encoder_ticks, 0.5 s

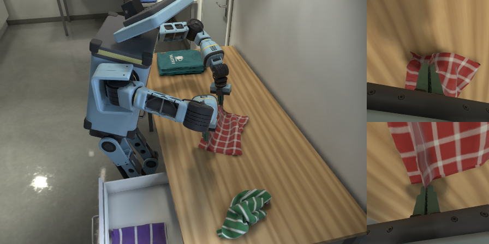R joints 104 27 -120 113 70 -64 18, 388 -115 856, 10 -2 -100, 96 -27 10, 2. L joints 100 37 -112 99 -102 63 -41, 480 190 860, 9 -2 -100, 95 -29 10, 3. Torso joints 486. Base. Camera 316 -1237 1893, -3 77 -64, 100 4 0
3233,2355,686,3336,2848,1315,2258,2,3190,2474,776,3170,882,2763,1579,3,486,0,0,2048

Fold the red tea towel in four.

3310,2380,719,3336,2862,1267,2220,4,3240,2468,822,3153,880,2770,1570,2,486,0,0,2048
